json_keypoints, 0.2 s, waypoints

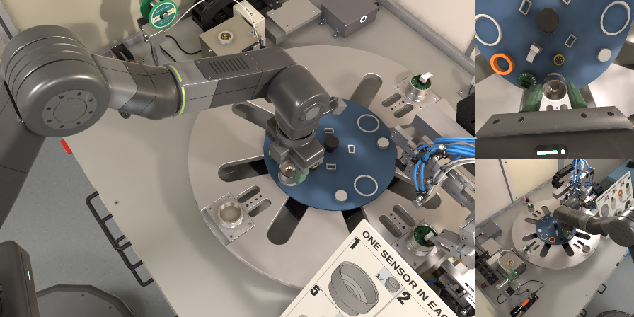R 725 41 39, 0 0 -100, 26 -97 0, 46. Base. Camera 479 -371 877, 16 48 -86, 93 -36 -3
{"arm": {"points": [725.1, 41.4, 159.0, 717.0, 72.9, 38.9, 733.9, 9.3, 39.1]}, "base": [0.0, 0.0, 0.000]}

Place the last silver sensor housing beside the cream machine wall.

{"arm": {"points": [724.9, 41.2, 165.5, 718.0, 68.0, 45.5, 732.3, 13.9, 45.6]}, "base": [0.1, -0.1, 0.000]}
